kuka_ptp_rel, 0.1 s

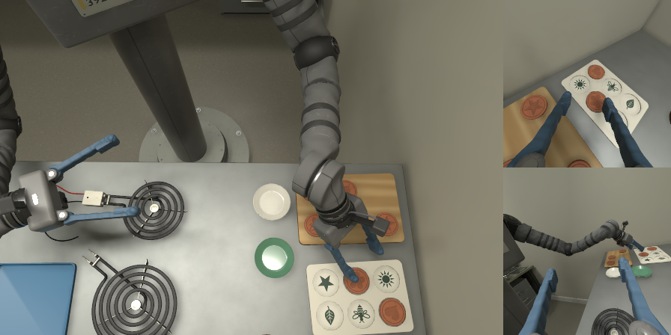R joints 4 24 8 118 -102 102 -80, 406 -136 228, 7 100 -7, 99 -8 -13, 124. L joints 40 19 -36 85 33 -95 -102, 730 231 63, 66 21 -72, 31 -95 0, 65. Camera 683 -4 826, -30 14 -94, 43 90 0

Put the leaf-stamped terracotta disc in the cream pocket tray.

L: PTP_REL {A1 -3.36, A2 1.57, A3 1.60, A4 5.38, A5 1.02, A6 -3.68, A7 2.34}
